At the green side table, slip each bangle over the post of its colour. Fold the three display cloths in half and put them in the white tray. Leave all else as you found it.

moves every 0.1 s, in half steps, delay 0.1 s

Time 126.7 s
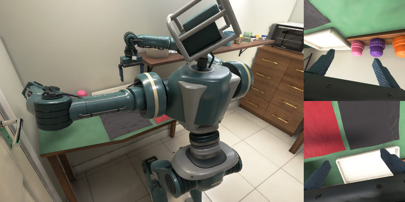C533 R476603468500600501413500452110e548560481 L397619434515564575402500519084e438569338

L564484505522528493500e512536479
L563484504522528493500e508538484
L560484504520528492500e506540487
L558486503520528492500e503540492
L555486504518526491500e497542498
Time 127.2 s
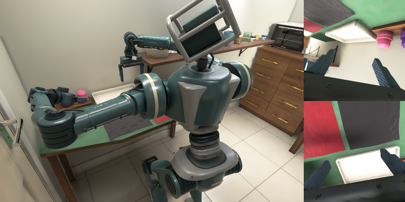C533 R476603468500600501413500452110e548560481 L414615435540546580411500545084e440579334

L553488504518526491500e496536499
L549486502517526490500e496532507
L547490502515526488500e496538507
L542488502515524488500e493536510
L533492501512520489500e492526512
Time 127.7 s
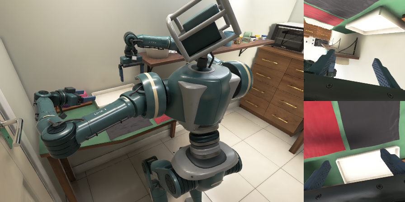C533 R476603468500600501413500452110e548560481 L426612435560529574422500563084e439589335

L517496500
L504498501502504497500
hold
hold
R503506495500510500460 L506506499496502507496
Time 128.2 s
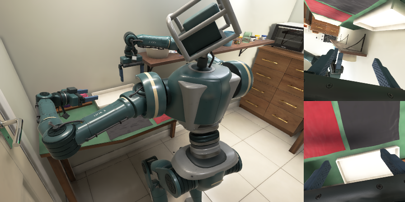C533 R476603468500600501413500452110e548560481 L428611435563526573425501566084e438591336

R507512490500518500460 L511512498491502513500
R509516487500524500460 L514514497486504517500
R509518487500526500460 L512516496486504517496
R507520486500528500460 L515516496485506519500
R507520486500530500468 L515518496485506519496
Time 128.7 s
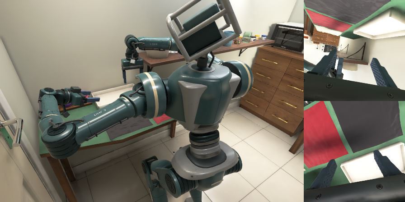C533 R478607465500600501404500471073e550560483 L431615435561543566427497569076e439589336

R510520485500530500500 L515518496484506520500
R510522485498532499500 L515518496484504520496
R511522483498532499500 L517518497483504522500
R509524482500534500500 L515520496481506521496
R508524484500534500500 L515520496481508521500
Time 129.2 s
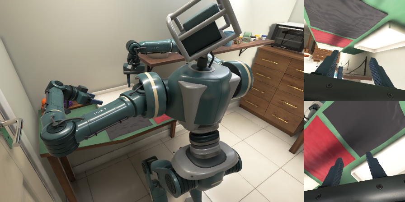C533 R480613460500600500400500499050e551561484 L435620434554563555432495573064e438586336

R510526485500536500500 L516520494483506522496
R510526485500536500500 L516522494482506524500
R510526485500536500500 L515522496482506524496
R507526486500536500500 L515522496480508523500
R507528486500536500500 L513520495480506523496
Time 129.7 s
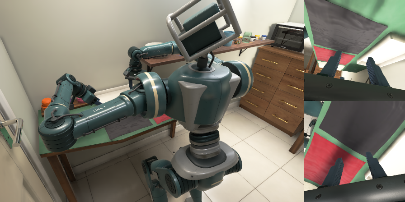C533 R482620457500600500405500531050e551563485 L439625432543581540438494578056e436583338

R507528486500536500500 L513520495482506524500
R509528487500534500500 L512520496482506524500
R508528488500534500500 L512520496482506524500
R507528490500534500500 L509520497483506522500
R504528491500534500500 L509520497483506522500
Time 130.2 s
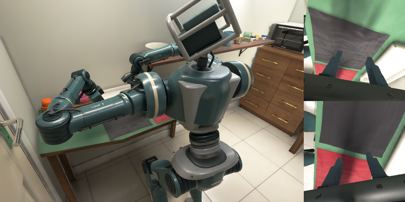C533 R484627453500600501419500559050e551564486 L443631431526594523444495582052e432581343

R504526491500532500500 L509520497484506520497
R504526493498530499500 L509518497484506520497
R503526495498530499500 L508518496485506519500
R503524495500528500500 L507516497485506519500
R502524497500526500500 L506516499486504517500
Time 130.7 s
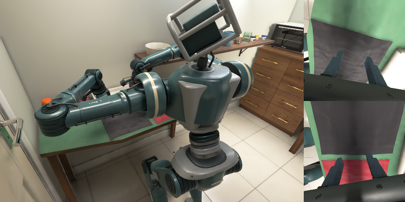C533 R485634451500600500439500579050e550566486 L445636430509599509449497586049e427581351

R501522498500524500500 L506514499486504517500
R500520500500524500500 L506514499488504514500
R500512500 L503508499492502509500
hold
hold
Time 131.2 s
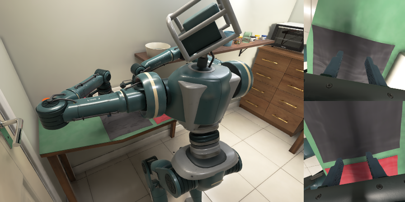C533 R485638451500600500451500587050e550567486 L446638429499600500451500587049e424582358

hold
R500500500 L500502500
hold
Re498490499 Le501492498
Re497486498 Le500484500
R500502500e496484499 Le500476500
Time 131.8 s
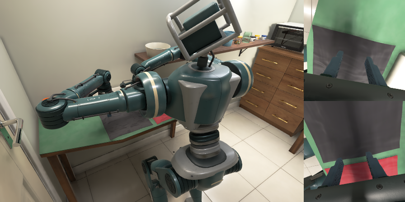C533 R485638451500600500451500587050e550565485 L446638429500600500451500587049e424581358

Re496488499 Le499472502
Re496484499 L499502502e498466503
R501502498500502500500e496484499 Le498466503
Re496484499 Le498468503
R500500500e496484499 Le498470506
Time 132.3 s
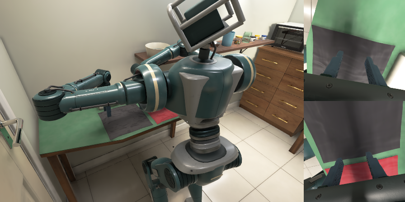C533 R486638451500600500452500588050e548561485 L446639429500600500451500587049e424573359

Re496484499 Le498470506
Re496484499 Le497470508
Re494484498 L500500500500502500500e497470508
Re494484498 Le496468509
Re495482497 Le496466509
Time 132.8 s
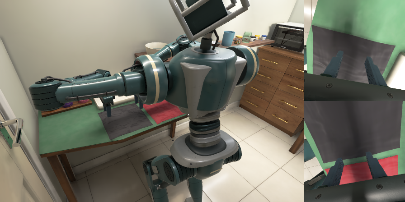C533 R486638451500600500452500588050e547557485 L446638429500600500452500588049e423565360

R498500499e495482497 Le495466511
Re495482497 Le497468512
Re495482497 Le496468514
R500498500e495482497 Le496470514
R500498500e497486498 Le498476511
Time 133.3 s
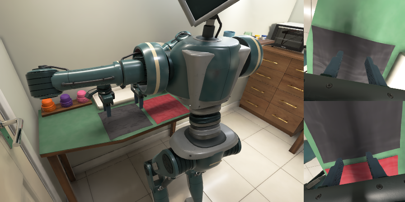C533 R485638451500600500452500588050e545553484 L446638429500600500452500588049e422556364

hold
Re500496500 Le499492502
hold
hold
hold
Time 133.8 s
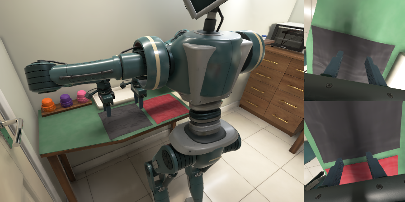C533 R485638451500600500452500588050e545552483 L446638429500600500452500588049e422554365

hold
R502498501 L499498502
R506498506 L503498507 B500501502
R511500509500502500500 L510498514500502500500 B500503506
R517500514500504500500 L515500520500504500500 B499506510
R524500518500506500500 L520500528500506500500 B499508513
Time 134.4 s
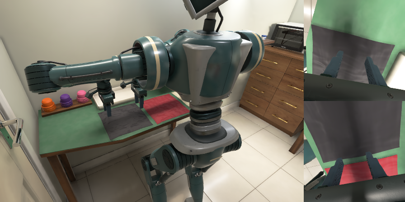C533 R486638451500600500452500588050e544551484 L446638430500600500452500588049e420556365

R529500525500508500500 L524500536500508500500 B499509516
R533500530500508500500 L528500541500508500500 B499510519
R538500533500508500500 L533500544500508500500e489516555 B498512521
R541500532500508500500 L533498544500508500500e490512561 B498513522
R541500532500510500500 L535498545500510500500 B498513523
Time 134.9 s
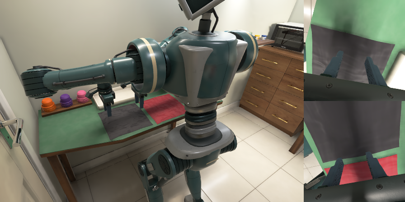C533 R486638452500600500452500588050e541548488 L446638430500600500452500588049e415560366

R540500534500510500500 L535500545500508500500 B498512523
R539500531500508500500 L533500544500508500500 B498511522
R534500528501508498500 L531500540500508500500 B499511519
R531500526501506498500 L527500535500508500500 B499510517
R526500522500506500500 L520500531500506500500 B499508514
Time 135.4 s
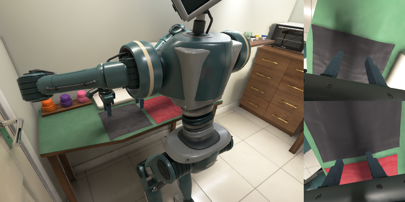C533 R486638452500600500452500588050e537546491 L446638430500600500452500588049e411564367

R520500516 L516500523502504501500 B499506511
R512498511500502500500 L512498515 B499504508
R506500506 L506500506500502500500
R502500501 L501500503
hold
